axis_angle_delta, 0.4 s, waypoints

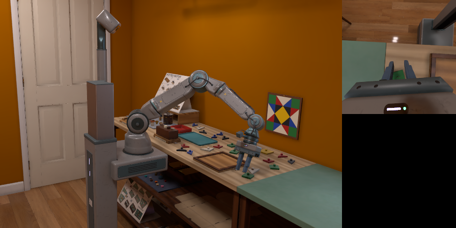R 349 -477 50, -39 -5 -92, -15 99 1, 28. Base. Camera -696 -1499 604, 53 82 -21, 85 -53 2

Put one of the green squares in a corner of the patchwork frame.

position: 1.5 -0.1 -1.6
base: 0.0 0.0 0.1
